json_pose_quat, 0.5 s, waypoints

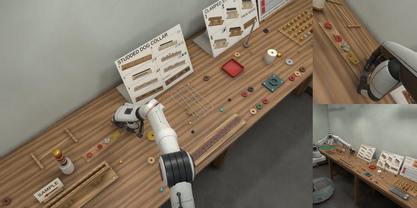R 739 -241 12, 7 3 -100, 91 42 8, 8, tips 25 45 155, 25 85 157, 9 63 95, -14 59 84, -30 58 76. Base. Camera 113 120 1361, 39 -36 -85, -68 -73 0
{"arm": {"position": [0.739, -0.241, 0.012], "rotation": [0.024, 0.539, 0.841, 0.032], "gripper": 0.008, "thumb": [0.025, 0.045, 0.155], "index": [0.025, 0.085, 0.157], "middle": [0.009, 0.063, 0.095], "ring": [-0.014, 0.059, 0.084], "little": [-0.030, 0.058, 0.076]}, "base": [0.000, 0.000, 0.000]}

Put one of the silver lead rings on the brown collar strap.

{"arm": {"position": [0.735, -0.244, 0.049], "gripper": 0.000, "thumb": [0.025, 0.049, 0.153], "index": [0.026, 0.081, 0.155], "middle": [0.009, 0.063, 0.096], "ring": [-0.014, 0.060, 0.084], "little": [-0.030, 0.058, 0.077]}}
